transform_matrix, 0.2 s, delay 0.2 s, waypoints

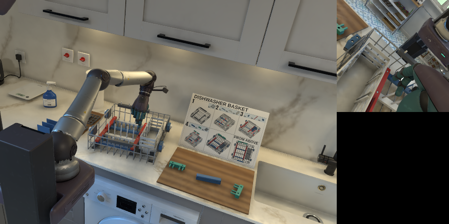R 592 -93 129, 0 5 -100, -99 -15 0, 72, tips 15 -4 125, 20 99 126, 5 67 117, -10 40 66, -22 40 59. Base. Camera -634 -571 900, 85 23 -47, 33 -94 13
matrix: 0.146 -0.989 -0.002 0.592 -0.988 -0.146 0.046 -0.093 -0.046 -0.004 -0.999 0.129; gripper: 0.072; thumb: 0.015 -0.004 0.125; index: 0.020 0.099 0.126; middle: 0.005 0.067 0.117; ring: -0.010 0.040 0.066; little: -0.022 0.040 0.059
base: 0.000 0.000 0.000

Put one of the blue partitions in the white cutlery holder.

matrix: 0.139 -0.990 -0.016 0.593 -0.989 -0.140 0.050 -0.093 -0.051 0.009 -0.999 0.130; gripper: 0.096; thumb: 0.015 -0.012 0.123; index: 0.024 0.106 0.124; middle: 0.006 0.106 0.125; ring: -0.010 0.041 0.065; little: -0.021 0.040 0.059
